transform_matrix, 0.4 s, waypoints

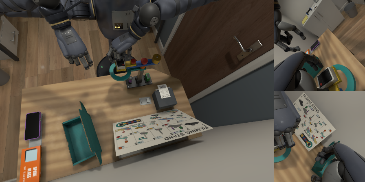R 420 -221 332, 0 0 -100, 94 34 0, 35, tips 15 22 124, 24 72 125, 6 72 125, -10 40 66, -22 39 60. L 401 -70 287, 21 -1 -98, -2 100 -2, 53, tips 15 -13 125, 24 -80 126, 7 -81 125, -10 -41 64, -22 -40 58. Base. Camera 750 -140 784, -33 20 -92, 24 96 12
right matrix: -0.341 0.940 -0.002 0.420 0.940 0.341 -0.002 -0.221 -0.001 -0.002 -1.000 0.332; gripper: 0.035; thumb: 0.015 0.022 0.124; index: 0.024 0.072 0.125; middle: 0.006 0.072 0.125; ring: -0.010 0.040 0.066; little: -0.022 0.039 0.060
left matrix: -0.978 -0.025 0.208 0.401 -0.028 1.000 -0.014 -0.070 -0.207 -0.020 -0.978 0.287; gripper: 0.053; thumb: 0.015 -0.013 0.125; index: 0.024 -0.080 0.126; middle: 0.007 -0.081 0.125; ring: -0.010 -0.041 0.064; little: -0.022 -0.040 0.058
base: 0.000 0.000 0.000

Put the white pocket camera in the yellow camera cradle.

right matrix: -0.341 0.940 -0.002 0.420 0.940 0.341 -0.002 -0.221 -0.002 -0.002 -1.000 0.332; index: 0.025 0.071 0.125; little: -0.021 0.039 0.060
left matrix: -0.978 -0.025 0.206 0.375 -0.028 1.000 -0.013 -0.021 -0.206 -0.018 -0.978 0.299; middle: 0.006 -0.081 0.125; ring: -0.010 -0.041 0.065; little: -0.021 -0.040 0.059
